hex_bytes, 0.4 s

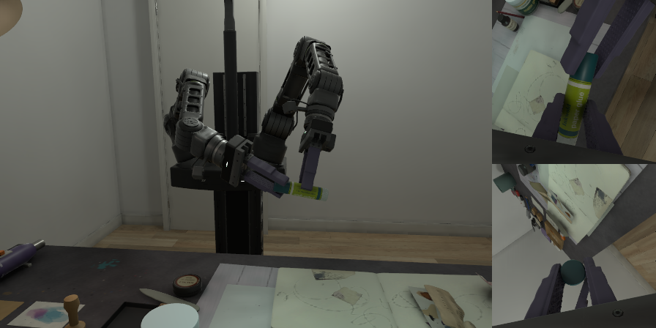R 73 202 757, 82 41 -40, -17 84 51, 29. L 129 205 760, -26 85 -47, -8 46 88, 28. Camera 378, 0 19 98, 100 2 0

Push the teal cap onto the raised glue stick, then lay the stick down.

7CC80786C800800800FFF87180380A800800800FFE
